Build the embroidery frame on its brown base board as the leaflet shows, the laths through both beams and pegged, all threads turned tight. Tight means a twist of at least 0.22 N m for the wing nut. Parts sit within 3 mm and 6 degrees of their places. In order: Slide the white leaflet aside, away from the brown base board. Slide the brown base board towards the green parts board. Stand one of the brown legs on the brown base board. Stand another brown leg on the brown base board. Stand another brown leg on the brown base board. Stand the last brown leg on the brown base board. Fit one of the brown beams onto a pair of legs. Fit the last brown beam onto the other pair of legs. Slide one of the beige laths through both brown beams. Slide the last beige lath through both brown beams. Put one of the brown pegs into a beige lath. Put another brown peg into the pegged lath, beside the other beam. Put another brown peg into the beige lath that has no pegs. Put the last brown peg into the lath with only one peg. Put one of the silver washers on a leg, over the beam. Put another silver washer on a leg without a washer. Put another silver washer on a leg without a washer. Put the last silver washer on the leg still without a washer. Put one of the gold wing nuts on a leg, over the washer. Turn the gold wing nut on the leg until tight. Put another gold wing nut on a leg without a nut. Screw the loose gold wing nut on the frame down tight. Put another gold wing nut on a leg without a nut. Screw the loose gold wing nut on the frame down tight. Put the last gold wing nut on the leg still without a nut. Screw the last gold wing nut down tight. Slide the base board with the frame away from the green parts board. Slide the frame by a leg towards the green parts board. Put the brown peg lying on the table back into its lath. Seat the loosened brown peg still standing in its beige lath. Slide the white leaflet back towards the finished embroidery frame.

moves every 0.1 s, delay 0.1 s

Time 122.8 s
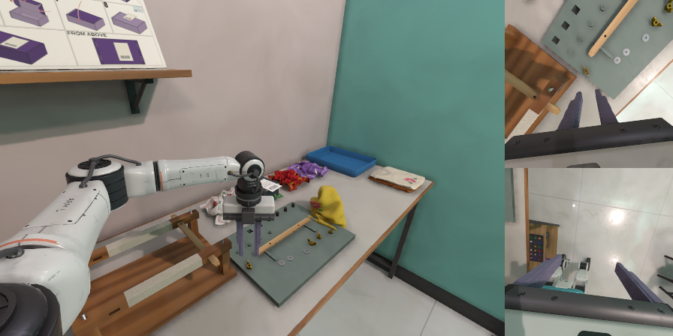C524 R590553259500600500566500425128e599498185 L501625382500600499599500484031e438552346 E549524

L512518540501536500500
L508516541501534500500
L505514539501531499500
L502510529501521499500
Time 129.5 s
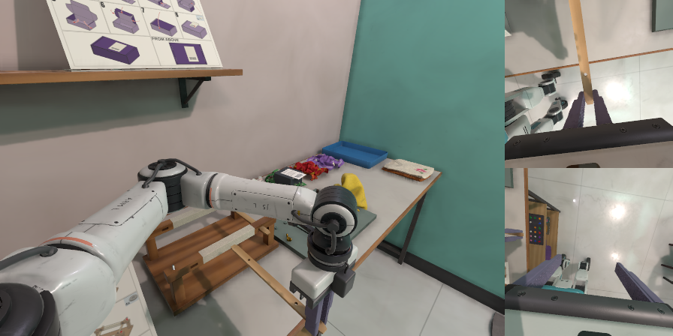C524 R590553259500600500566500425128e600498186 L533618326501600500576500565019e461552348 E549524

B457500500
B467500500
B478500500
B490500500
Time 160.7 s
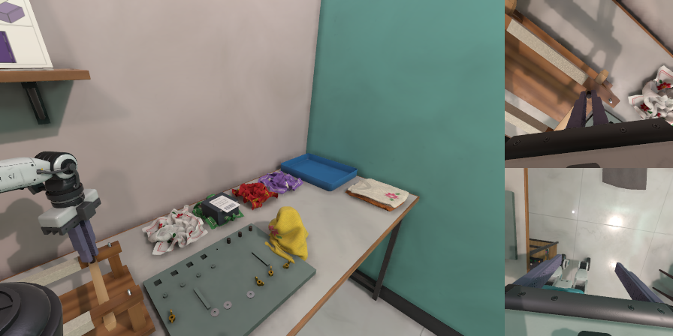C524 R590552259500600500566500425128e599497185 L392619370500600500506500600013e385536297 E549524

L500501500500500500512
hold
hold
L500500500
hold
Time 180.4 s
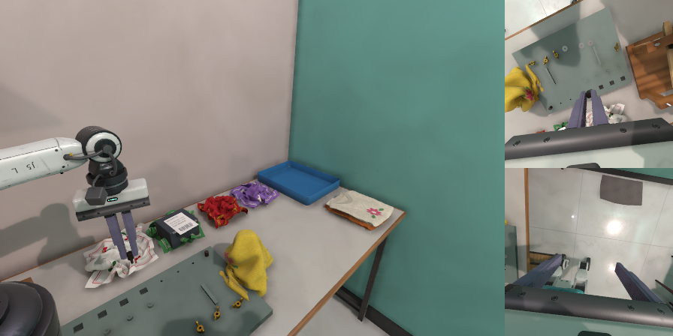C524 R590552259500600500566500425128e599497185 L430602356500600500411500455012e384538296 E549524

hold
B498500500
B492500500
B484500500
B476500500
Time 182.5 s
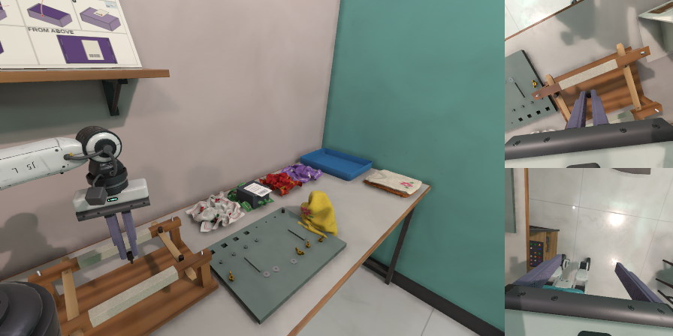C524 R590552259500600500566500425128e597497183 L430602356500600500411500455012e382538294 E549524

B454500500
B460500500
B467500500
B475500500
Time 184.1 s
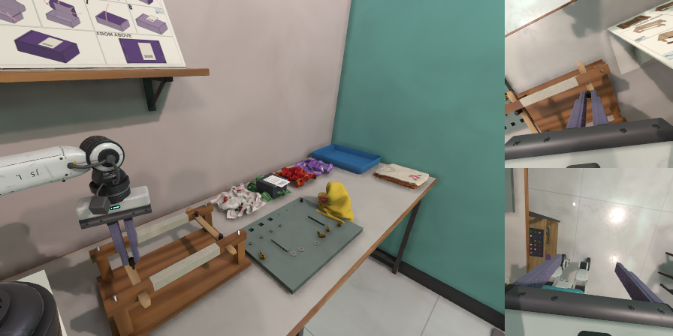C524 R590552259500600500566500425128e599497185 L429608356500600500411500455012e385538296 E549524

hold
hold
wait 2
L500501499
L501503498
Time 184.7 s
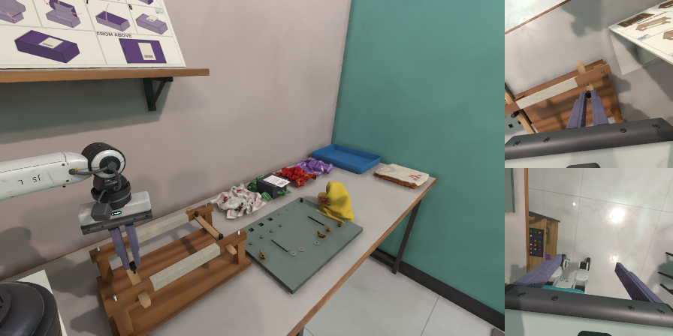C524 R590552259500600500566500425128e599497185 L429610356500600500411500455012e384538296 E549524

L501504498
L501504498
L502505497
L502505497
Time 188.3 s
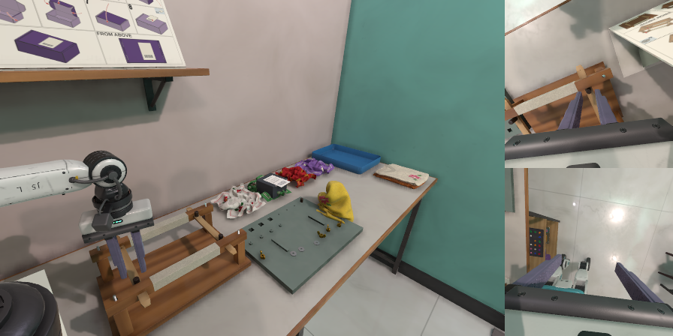C524 R590552259500600500566500425128e599497185 L431612353500600500410500456030e384537295 E549524

L500493500
hold
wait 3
B501500500
B505500500
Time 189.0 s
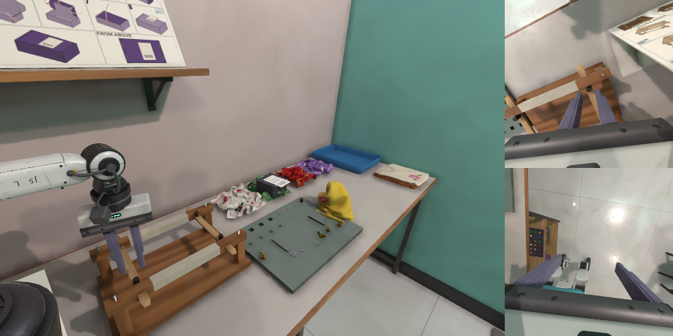C524 R590552259500600500566500425128e599497185 L431610353500600500410500456030e384537295 E549524

B512500500
B521500500
B529500500
B537500500
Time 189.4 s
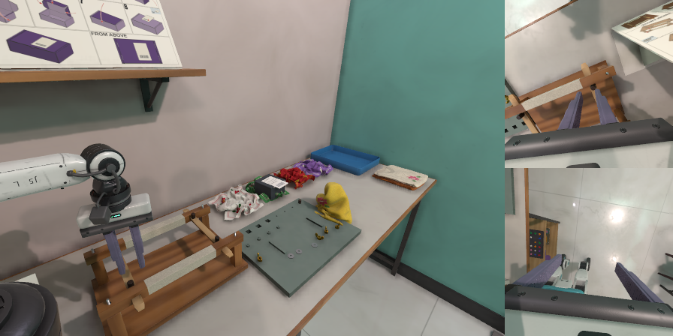C524 R590552259500600500566500425128e601497187 L431610353500600500410500456030e386537296 E549524

B544500500
B550500500
B556500500
B561500499
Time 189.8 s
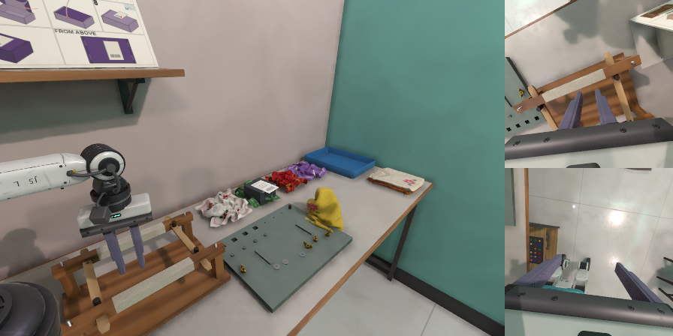C524 R590552259500600500566500425128e599497185 L431610353500600500410500456030e384537295 E549524

B564500499
B566500500
B568500500
B569500500
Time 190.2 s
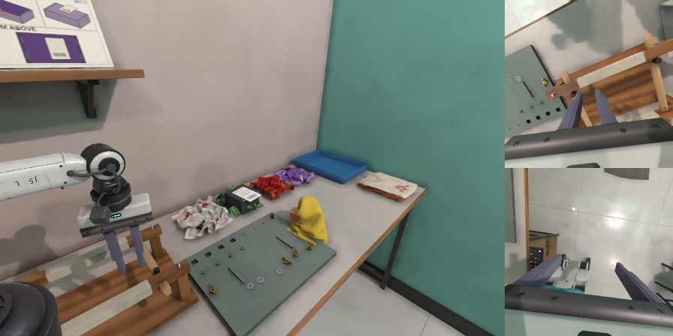C524 R590552259500600500566500425128e602497188 L431610353500600500410500456030e387537297 E549524

B568500500
B566500500
B563500500
B560500500
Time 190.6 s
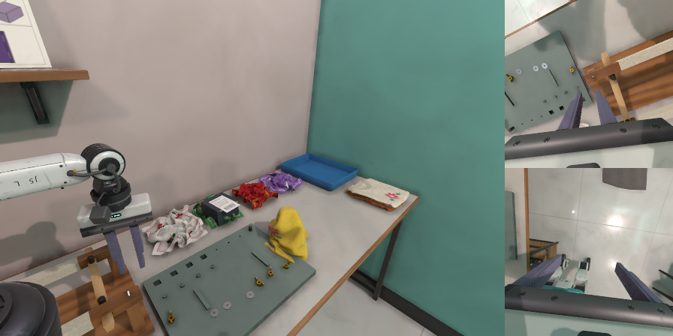C524 R590552259500600500566500425128e599497185 L431610353500600500410500456030e384537294 E549524

B555500499
B549500499
B543500500
B536500500
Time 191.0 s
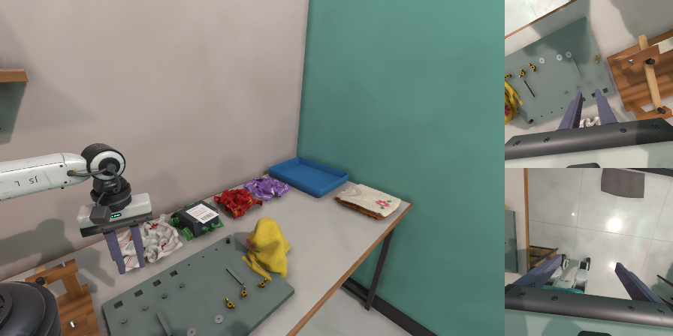C524 R590552259500600500566500425128e599497185 L431610353500600500410500456030e384537294 E549524

B528500500
B520500500
B512500500
hold
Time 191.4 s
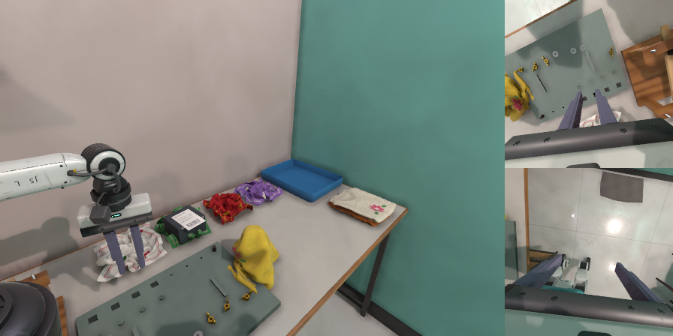C524 R590552259500600500566500425128e599497185 L430610353500600500410500456030e384537294 E549524

hold
L503495505500499500500 B500500500
L508492512500498500500
L516500523500497500500
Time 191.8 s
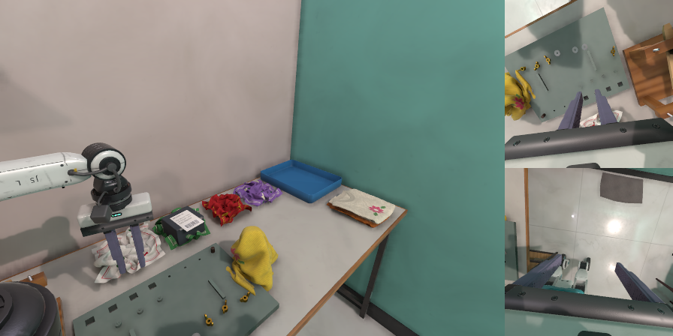C524 R590552259500600500566500425128e599497186 L431609355500600500411500455030e385537296 E549524

L522508533500495500500
L524514537500495500500
L525518537500495500500
L524520536501495500500
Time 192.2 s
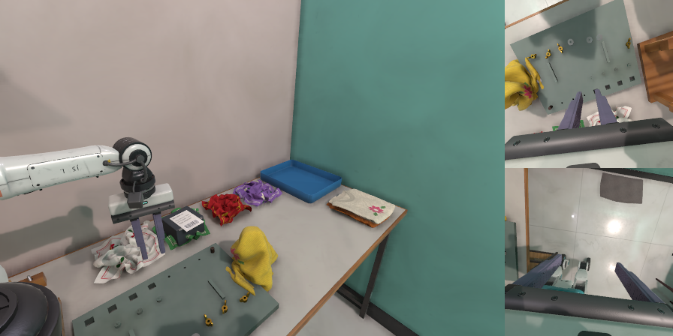C524 R590552259500600500566500425128e599497185 L440611367500600499414500450030e391538311 E549524

L524520536501495500500
L524520536501495500500
L524520536501495500500
L523521536501495500500
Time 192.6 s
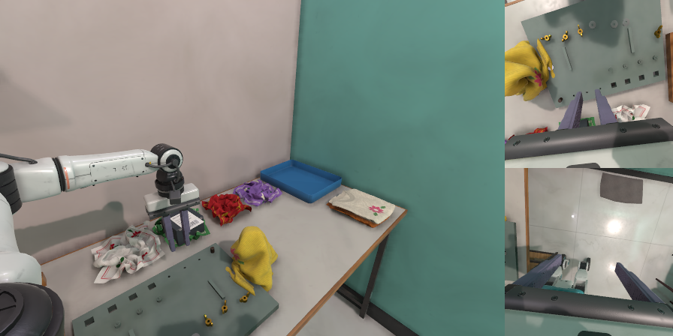C524 R590552259500600500566500425128e599497185 L452621385500600499418499442030e407544330 E549524

L524520536501495500500
L523520535501495500500
L521518533502495500500
L515513525502496500500e528506513
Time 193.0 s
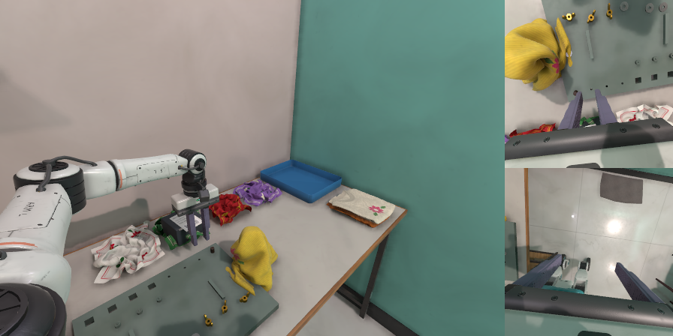C524 R590552259500600500566500425128e599497185 L461629399500600498423499437030e420549338 E549524

L509508516
L504503508
L501501502
hold
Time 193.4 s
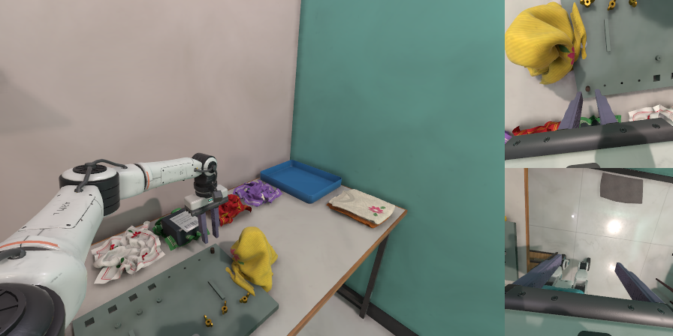C524 R590553259500600500566500425128e599498185 L466634406500600499425500434030e429552343 E549524

hold
L500507501
L501514501500499500500
L501518501
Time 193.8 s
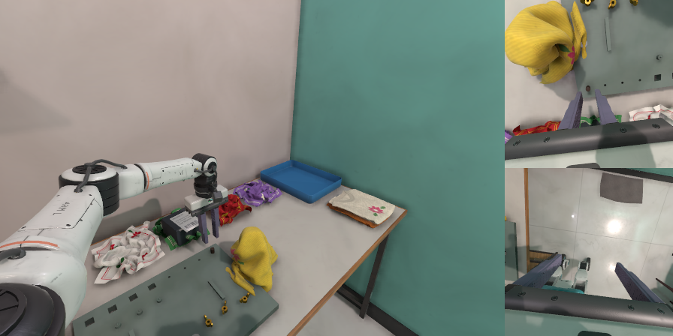C524 R590553259500600500566500425128e599498185 L466636407500600500425500434030e430553343 E549524

L501520501
L501519501
L500515500
L500510500
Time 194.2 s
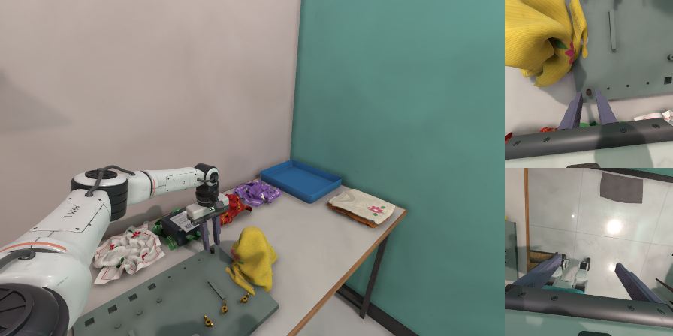C524 R590553259500600500566500425128e599498185 L466644407500600500425500433030e433556343 E549524

L499505500
L500502500
hold
hold
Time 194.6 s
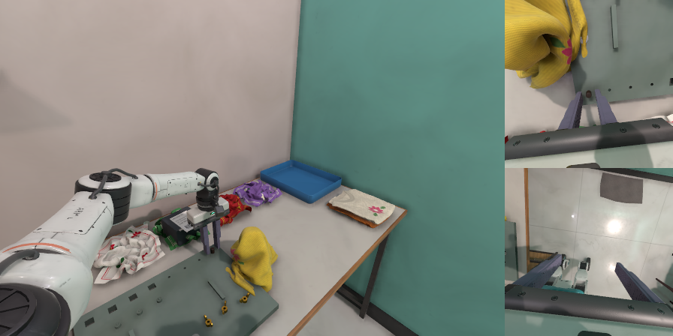C524 R590553259500600500566500425128e599498185 L466646407500600500425500433030e433556343 E549524

L500500500500500500470
hold
hold
hold
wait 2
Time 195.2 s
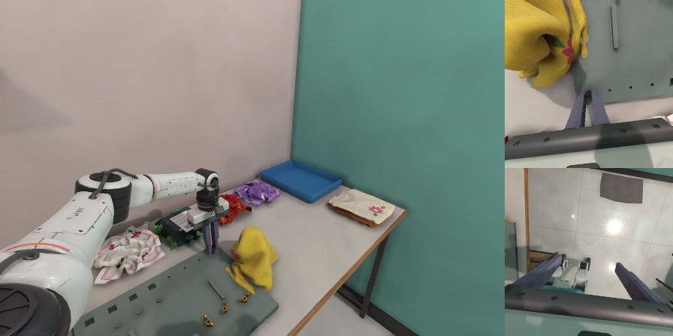C524 R590553259500600500566500425128e599498185 L466646407500600500425500433013e433556343 E549524

hold
hold
L500492500
L500484500
L499479500
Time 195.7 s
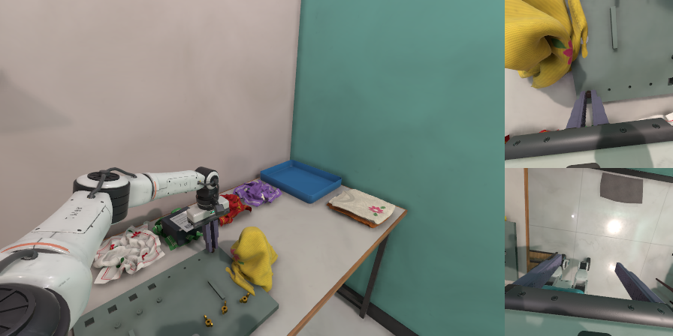C524 R590553259500600500566500425128e599498185 L466643407500600500425500433013e432555343 E549524

L496477498500499500500
L485473492500497500500
L472471485500496500500
L462473480499494500500
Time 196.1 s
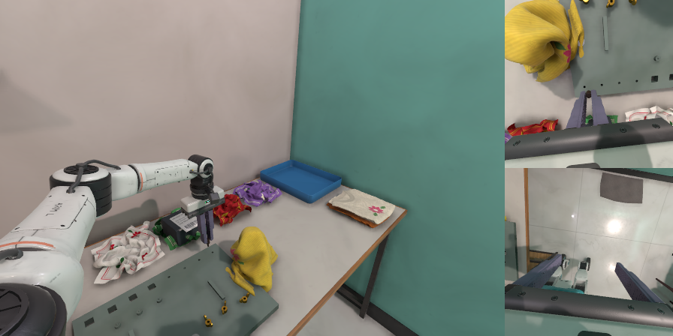C524 R590553259500600500566500425128e599498185 L462633404500600501427500431013e426552341 E549524

L458478477499493500500
L456482477499493500500
L455484476499493500500e465489473
L455485476499493500500e467492470
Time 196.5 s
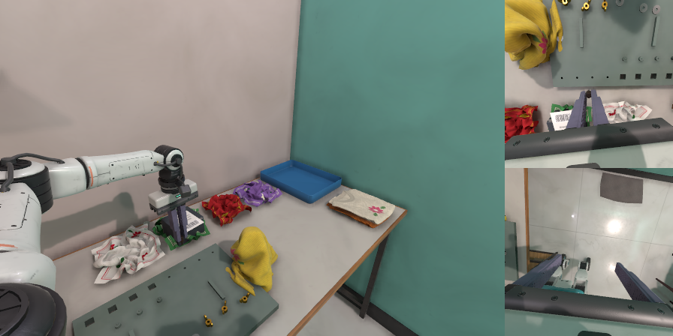C524 R590552259500600500566500425128e599498185 L440622393500600501436500423012e405543327 E549524

L455486476499492500500
L455486476499492500500
L454486476499493500500
L454486476500493500500
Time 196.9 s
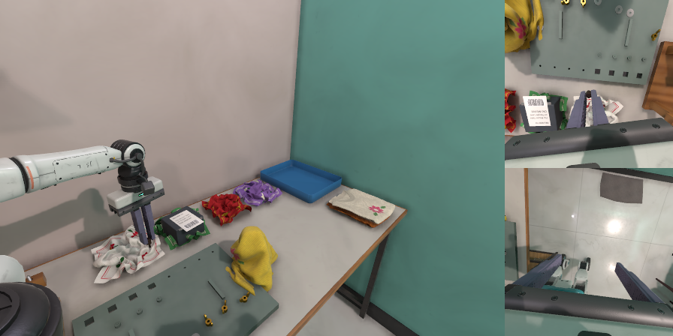C524 R590552259500600500566500425128e599497185 L420615382500600500445500416012e393539313 E549524

L455486476500492501500e482495468
L455486476499493500500
L455486476499493500500
L454486476499492501500
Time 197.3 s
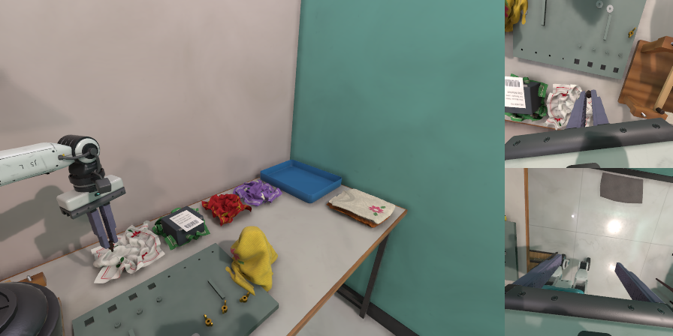C524 R590552259500600500566500425128e599497185 L400609372500600500455500411012e385536298 E549524

L455486477500493501500e491497471
L456486477500493500500
L458487478500493500500
L468490484500495500500
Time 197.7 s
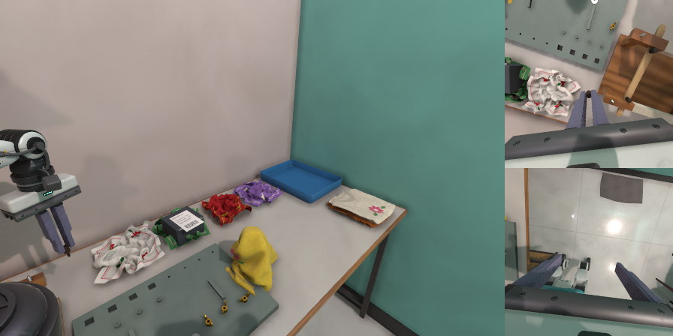C524 R590552259500600500566500425128e599497185 L380603361500600501465501406012e382534286 E549524

L479493489499497500500
L490497495499498501500
L497499499
L500500500
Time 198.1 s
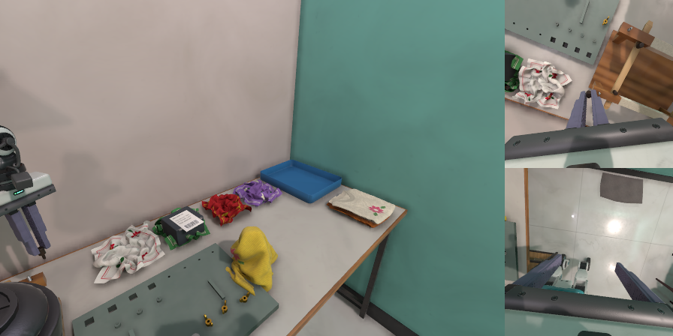C524 R590552259500600500566500425128e599497185 L375601358500600500468500405012e382533284 E549524

hold
hold
B494500500
B485500500
B474500500
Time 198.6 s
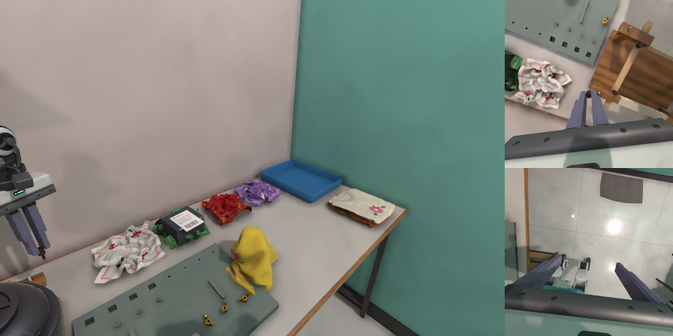C524 R590552259500600500566500425128e598497184 L375601358499600500468499405012e381533282 E549524

B464500499
B454500499
B447500499
B442500500
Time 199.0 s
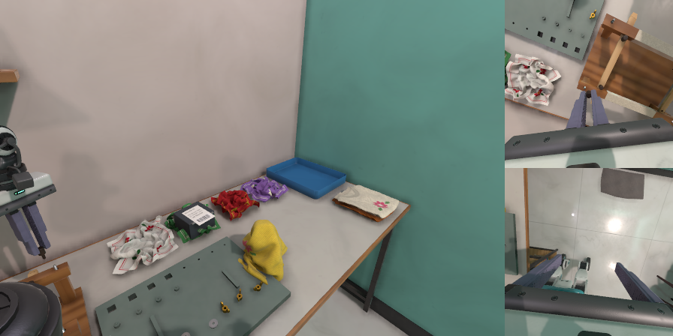C524 R590552259500600500566500425128e596497183 L375601358499600500468499405012e379533281 E549524

B438500500
B435500499
B435500499
B436500499
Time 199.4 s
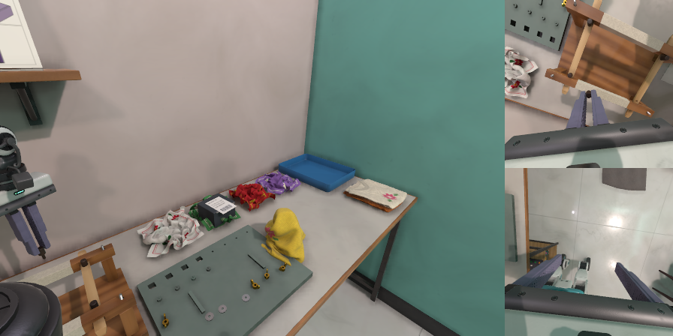C524 R590552259500600500566500425128e599497185 L375601358499600500468500405012e382533284 E549524

B439500499
B444500499
B451500499
B459500500
